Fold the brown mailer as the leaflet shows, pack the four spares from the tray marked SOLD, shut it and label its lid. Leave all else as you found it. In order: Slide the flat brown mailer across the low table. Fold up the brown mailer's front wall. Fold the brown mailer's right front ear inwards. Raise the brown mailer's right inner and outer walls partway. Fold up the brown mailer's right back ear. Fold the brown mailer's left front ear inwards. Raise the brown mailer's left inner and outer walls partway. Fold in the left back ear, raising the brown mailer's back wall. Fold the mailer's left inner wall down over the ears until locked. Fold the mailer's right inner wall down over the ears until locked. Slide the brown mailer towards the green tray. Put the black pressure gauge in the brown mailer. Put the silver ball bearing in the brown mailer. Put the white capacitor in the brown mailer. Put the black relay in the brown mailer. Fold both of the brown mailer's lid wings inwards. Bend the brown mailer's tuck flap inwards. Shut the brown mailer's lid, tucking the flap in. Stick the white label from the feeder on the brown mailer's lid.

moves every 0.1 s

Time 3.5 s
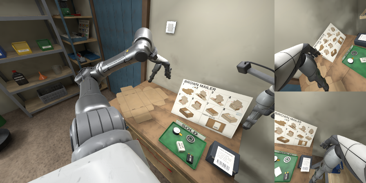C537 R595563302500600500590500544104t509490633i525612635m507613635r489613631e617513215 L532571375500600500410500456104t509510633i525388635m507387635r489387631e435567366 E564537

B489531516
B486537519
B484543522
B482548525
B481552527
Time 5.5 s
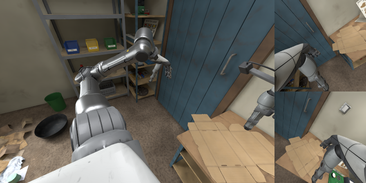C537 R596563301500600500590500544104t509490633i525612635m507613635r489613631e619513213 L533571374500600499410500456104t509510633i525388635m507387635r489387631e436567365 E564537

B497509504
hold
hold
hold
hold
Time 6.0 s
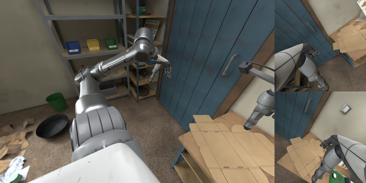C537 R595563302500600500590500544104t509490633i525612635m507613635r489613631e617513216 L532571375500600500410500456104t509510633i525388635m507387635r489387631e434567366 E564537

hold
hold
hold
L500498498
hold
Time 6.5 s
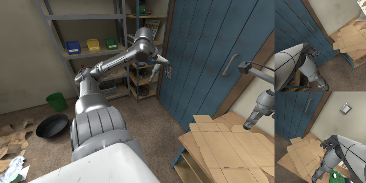C537 R595563302500600500590500544104t509490633i525612635m507613635r489613631e617513215 L532571375500600500410500456104t509510633i525388635m507387635r489387631e434567366 E564537

hold
E493501
E474503
E444506
E412510
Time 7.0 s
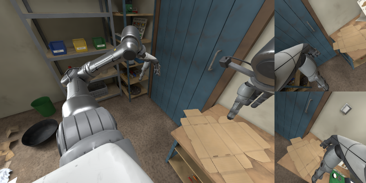C538 R583563314500600500583500556104t509490633i525612635m507613635r489613631e618513232 L511571378500600500417500444104t509510633i525388635m507387635r489387631e415567355 E556538

E383513
E362516
E351517
E351517
E362516
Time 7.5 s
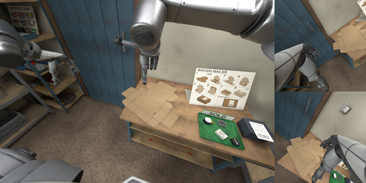C543 R501561348500600500521500598104t509490633i525612635m507613635r489613631e582511312 L405569345500600500479500402104t509510633i525388635m507387635r489387631e351565262 E513543

E383514
E412510
E446506
hold
hold
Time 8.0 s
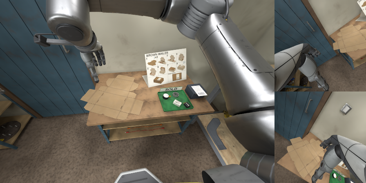C546 R456560340500600500483500599104t509490633i525612635m507613635r489613631e545510337 L368568301500600500517500401104t509510633i525388635m507387635r489387631e349564204 E491546

hold
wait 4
Li499500500m500505500r500501500
Li496500500m499530495r499519501
Li494500500m499557473r499551488
Li493500500m500555455r500566456
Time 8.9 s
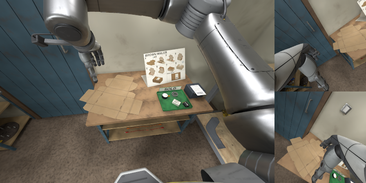C546 R455560340500600500483500598104t509490633i525612635m507613635r489613631e544510337 L368568300500600500517500402090t509510633i521388635m506421628r488410631e349564203 E491546

Lm501532453r501547446
Lm500510472r502518458
Lm501502489
Lm500501496r501501493
Lr500499495
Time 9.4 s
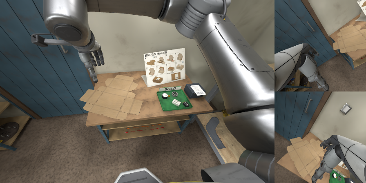C546 R455560340500600500483500598104t509490633i525612635m507613635r489613631e544510337 L368568300500600500517500402074t509510633i517388634m507453581r490458575e349564203 E491546

Lm500500499
hold
hold
Ri499500500m500498500
Ri497500500m499479498r499489501
Ri494500500m498453484r499455493
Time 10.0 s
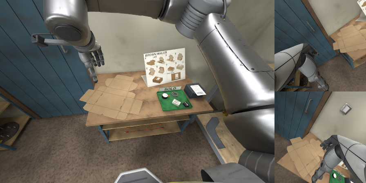C546 R455560340500600500483500598100t509490633i523612635m506599634r488606632e544510337 L368568300500600500517500402074t509510633i517388634m507453580r489456571e349564203 E491546

Ri493500500m500442458r500437468
Rm501458454r501446444
Rm502482467r502475450
hold
Rm500499493
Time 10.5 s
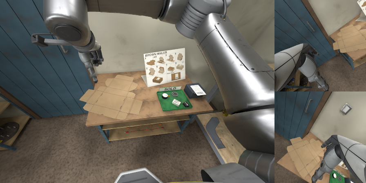C546 R455560340500600500483500598073t509490633i517610635m507547585r489543573e544510337 L368568300500600500517500402074t509510633i517388634m507453580r489456571e349564203 E491546

Rm500500495r500501497
hold
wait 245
R501500499
R500503498499500502500
R497509496496501505500
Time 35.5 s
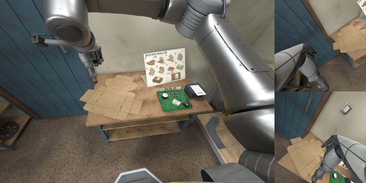C546 R455561340499600499483501598073t509490633i517610635m507547581r489544571e545510337 L368568300500600500517500402074t509510633i517388634m507453580r489456571e349564203 E491546

R494516494493502508500e502514505
R491523492490503511500e504520507
R488528488486504514500e506528509
R486532484483506517500e507533509
R485534480479508519500e509540509
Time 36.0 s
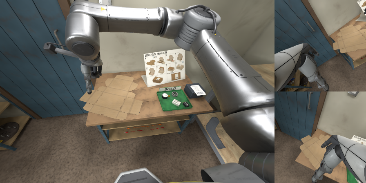C546 R448574333477595478488519597073t509490633i517610635m507547580r489544571e547523341 L368568300500600500517500402074t509510633i517388634m507453580r489456571e349564203 E491546

R483534475474510521500e513547509
R483532471470513523500e515552507
R483529467465516524500e517557504
R485524466461519524500e518561500
R487519466456521524500e522564496
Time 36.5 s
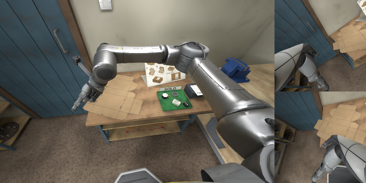C546 R436589316434551446494568573073t509490633i517610635m507547580r489544571e555550344 L368568300500600500517500402074t509510633i517388634m507453580r489456571e349564203 E491546

R490512468451523523500e523568490
R494506473446524522500e525572484
R499501479443525521500e526570478
R505498487440525520500e527570471
R512498495437525519500e527569463
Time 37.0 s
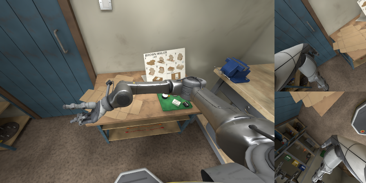C546 R432589305407471475474596486073t509490633i517610635m507547580r489544571e568586335 L368568300500600500517500402074t509510633i517388634m507453580r489456571e349564203 E491546

R518500503435524519500e528567457
R524503509435523520500e526563451
R530509513434522521500e525560445
R536515514435521523500e524553441
R540521515438522523500e522546439
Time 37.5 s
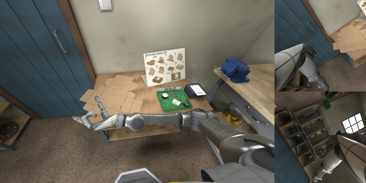C546 R446593315430466563431514429073t509490633i517610635m507547580r489544571e583618309 L367568300500600500517500402074t509510633i517388634m507453580r489456571e349564203 E491546

R544526514441522524500e520540437
R547533511445522525500e519533437
R549536507450522526500e517527438
R550538502454523525500e514522439
R548538497459523523500e512516443
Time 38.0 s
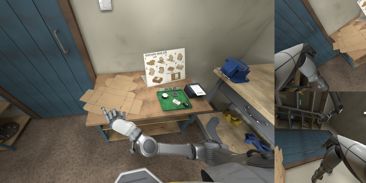C546 R473614322465527589428431492073t509490633i517610635m507547580r489544571e594634277 L367568300500600500517500402074t509510633i517388634m507453580r489456571e349564203 E491546

R546537493464523522500e509512447
R543535489470522520500e507508451
R540531487474521517500e505506455
R535526486478519514500e503503461
R529522486483517511500e502502468
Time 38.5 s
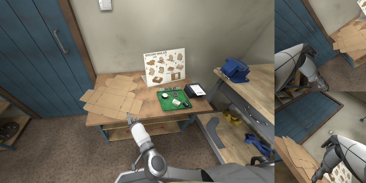C545 R495633316480565573464426556073t509490633i517610635m507547580r489544571e600637252 L367568300500600500517500402074t509510633i517388634m507453580r489456571e349564204 E491546

R524517487487514508500e500501475
R518513490490511506500e500501481
R511508493494507504500e499500488
R505503497
R502500499
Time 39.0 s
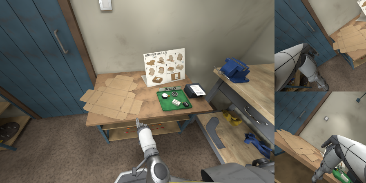C545 R503640311484574565482433572073t509490633i517610635m507547580r489544571e601637243 L367568301500600500517500402074t509510633i517388634m507453580r489456571e349564204 E491546

hold
hold
hold
hold
R501499499
R502499499
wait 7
L501499501501500500500
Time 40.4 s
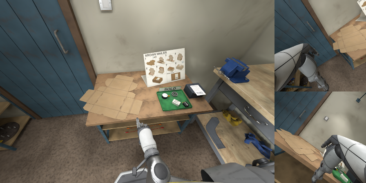C545 R504640311484574565482433572073t509490633i517610635m507547580r489544571e601637243 L367568301500600500517500402074t509510633i517388634m507453580r489456571e349564204 E491546

L499500506502499499500
L496501512504497497500
L494502518506496496500e500509506
L492503524508495495500e501513512
L491504530509494494500
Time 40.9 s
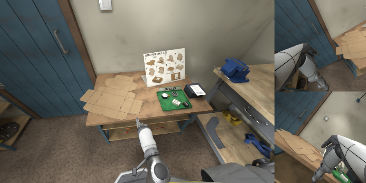C545 R504640311484574565482433572073t509490633i517610635m507547580r489544571e601637243 L364570311507599510524508403074t509510633i517388634m507453580r489456571e349567207 E491546

L489506536511493493500
L488508541512492493500
L488510545513492493500
L489513550514493494500e503522524
L492515554515494495500e504521527
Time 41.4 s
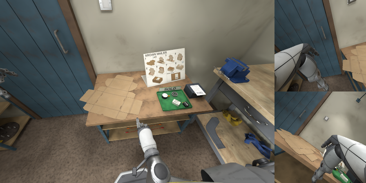C546 R504639311484574565482433572073t509490633i517610635m507547580r489544571e601637243 L357575337517593533539524411074t509510633i517388634m506453580r489456571e349575218 E491546

L497517557515495495500e506521531
L503519560515497497500e507520534
L511520562515499499500e509519537
L522522562515502501500e511518540
L534522561514505503500e513516543
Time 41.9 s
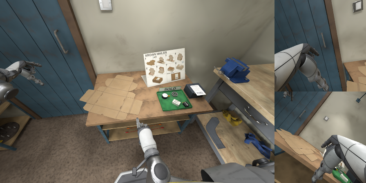C546 R504640311484574565482433572073t509490633i517610635m507547580r489544571e601637243 L362587372520581555540544420074t509510633i517388634m506453580r489456571e353583237 E491546

L546523559513509504500e514513545
L558523556513514507500e516509546
L569525551512519509500e519506548
L580526545511524511500e522503550
L586528538510529513500e525500552
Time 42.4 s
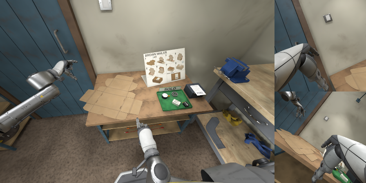C546 R504640311484574565482433572073t509490633i517610635m507547580r489544571e601637243 L398601401528573562504564423074t509510633i517388634m506453580r489456571e361587263 E491546

L586530529508533515500e527494553
L579530518506535515500e528490549
L570531506503535516500e528488545
L559531498501534517500e529486542
L547530491499533518500e529483539
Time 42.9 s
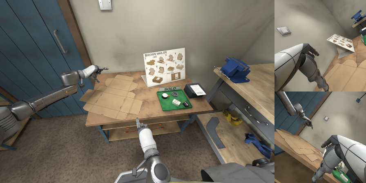C546 R504639311484574565482433572073t509490633i517610635m507547580r489544571e600637242 L436619406539580546441560446074t509510633i517388634m506453580r489456571e376582288 E491546

L535528486496532519500e529481536
L524525483494530519500
L513521483493526519500
L504515483492523518500
L496510483491520518500
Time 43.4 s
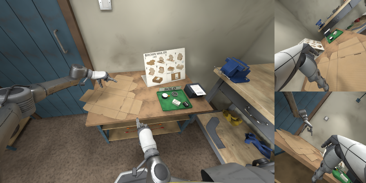C546 R504639311484574565482433572073t509490633i517610635m507547580r489544571e600637242 L443632397525595518406529480074t509510633i517388634m506453580r489456571e389571304 E491546

L491505485491517517500
L489501488492514515500
L489498490493511513500e521492514
L490496491494508511500
L491495493495506508500
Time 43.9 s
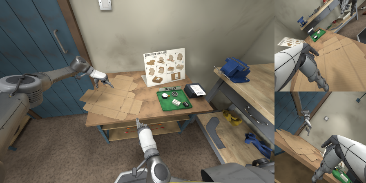C546 R504640311484574565482433572073t509490633i517610635m507547580r489544571e600637242 L436633391504600503400504499074t509510633i517388634m507453580r489456571e397563311 E491546

L494496496496504505500
L498498497498502503500
L500499498
hold
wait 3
L501498498
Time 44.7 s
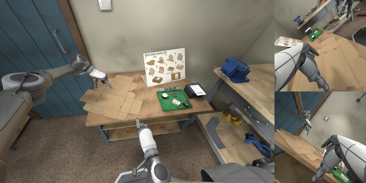C546 R504640311484574565482433572073t509490633i517610635m507547580r489544571e600637242 L435632390500600500400500501074t509510633i517388634m507453580r489456571e400562312 E491546

L501498497
L501498497
hold
hold
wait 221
Rt500502501i499500500 L500502499t500498500i499503501
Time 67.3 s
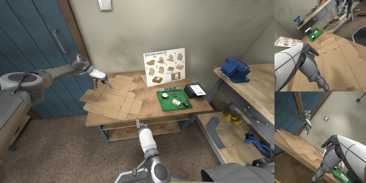C546 R504640311484574565482433572073t509490633i517610635m507547580r489544571e600637242 L435632390500600500400500501074t509510633i517388634m506453580r489456571e399562312 E491546

R500501499t501506501i499496501 L500518499502500500500t500498501
R499502500t501509501i499493501 L501535498505500500500i500502501
R499503501t502510500i500490500 L501543498506500500500
R499503501501500500500t501507500i500490499 L500542499505500500500
R499503501i500491499 L500535499505500500500
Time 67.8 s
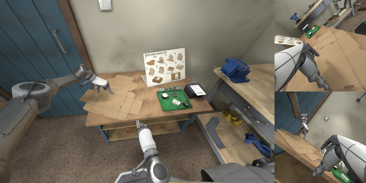C546 R503641311484574565482433572055t511502635i516599636m507547580r489544571e600637242 L435650390500600507400500501071t509508634i516390635m507453580r489456571e402573311 E491546

R499502501t500502499i500491496 L501526499504500500500
R499502500501501501500t501506499i500491492 L500518498503500501500
R500503500t502509496i500490490 L500513498502500501500
R500503500501500500500t502510493i500491492 L500510499502500500500
R499502501t502510490i500496496 L501509498
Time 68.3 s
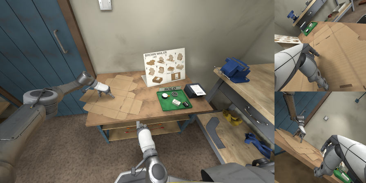C546 R503643312484573567483431571037t512511630i516583625m507547580r489544571e600637243 L435660390500599512400500502070t509508634i516390635m506453580r489456571e405580309 E491546

R499502501t502510492i500498499 L504506495501499500500
R499503501501500500500t500507499i501494498m500500499r500500499 L507501492500497500500
R499503501t499498502i500499500m500500499r500499500 L509501489499497501500t500499500
R499503501t500499498m501500500 L510501487499497501500
R500502501t501501497m500500501 L512501486499496500500
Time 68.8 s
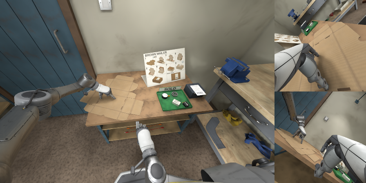C546 R502645313484572567483431570029t514517625i517579623m507547580r489543571e599637243 L438662387500599512400500497070t509508633i515391635m506453580r489456571e398579307 E491546

R500502500501500501500t500503498i500499499 L513501485498496500500t500499501i502498500
R499503500t500510500i501490497m500500498r500501498 L513501483498496500500i503498500
R499503501t500500499i500501500m500500499r500501500 L514501483498495500500
R499502501501501500500t500500499i500500501 L514502482498495500500i502500500
R500502501i499506501m500500501 L515502481498495501500t500493502i501507502m500500498r500500499
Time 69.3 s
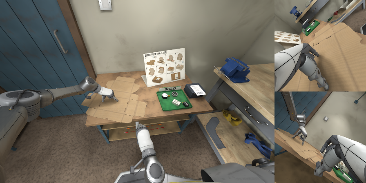C546 R501646314484571569484430569024t515522622i517578623m507547579r489544571e599638244 L445662379499600509401501487071t509509633i516390635m507453580r489456571e391575304 E491546

R500503501t500499500 L516501481498495500500t500485503i501514503m500500496r500500497
R500503501501500500500i500502500 L516502480498495500500t500489502i501509502
R499503501 L516503480498495500500t500495501i502503501m500500497r500500497
R499503501 L515504479498495500500t499501500i502497500m500500497r500500497
R499502501 L516504479497495500500t499503499i502496499m500500497r500500497
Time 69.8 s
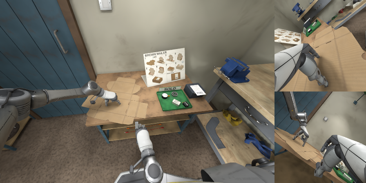C546 R501648315484570569484429568026t515521622i517580623m507547580r489544571e598638244 L453661370499600507403501477061t510503635i514397637m507453575r489456567e386571302 E491546

R499502501501500500500 L517504480497495500500i502496499r500499498
R500503501 L516503480498495500500t500499500i502498500
R500503500 L515503480498495500500t500497501i502498500
R499502500501500501500 L515503480497495500500t500498501i502497500
R499502501 L515503481497495500500t500499500i502497499m500500501r500500501
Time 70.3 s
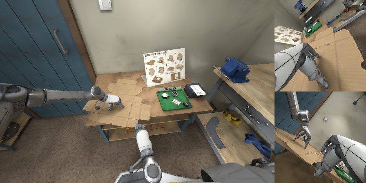C546 R500650315484569570485428567026t515521622i517580623m507547580r489544571e598638245 L461661361499600504406501467064t509505635i514396636m507453573r489455565e385565303 E491546

R500503501 L514503482498495500500t500497500i502499500
R500503501501500500500 L513503483498496500500t500494501i502502501m500500499r500500499
R499503501 L512503484498496500500t500494501m500499497r500499498
R499502501e499500506 L512503485498497500500t500497501i502499500
R499502501 L510504487498497500500t500499500i502498499m500500499
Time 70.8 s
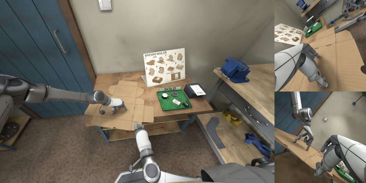C546 R500651316484568571485427566026t515521622i517580623m507547580r489544571e598638246 L468661354500600502409500459063t510504635i515397637m507452571r489455564e388559306 E491546

R500503501501500500500 L508504489t499500500i502497500m500501502r500501501
R500503501 L505505492t500501500i502497500m500501503r500501502
R499503501 L501506496i502497500m500500503r500501503
R499503501 L499508499499501500500t500501500m500500503r500501503
R499502501501500500500 L498509499499502500500t499499500i501499500
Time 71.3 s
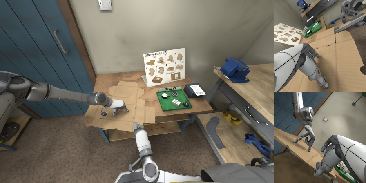C546 R499653317484567572485426566026t515521622i517580623m507547580r489544571e597638248 L470661352500600501409501458065t509505635i515395636m507453575r489456567e389558308 E491546

L498509499t500496501i501502501m501500500r499500500
Lt499496501m500500498r500499498
Lt499497501m500500497r500499497
R500500500 Lt499498500i501501500
Lt499498500
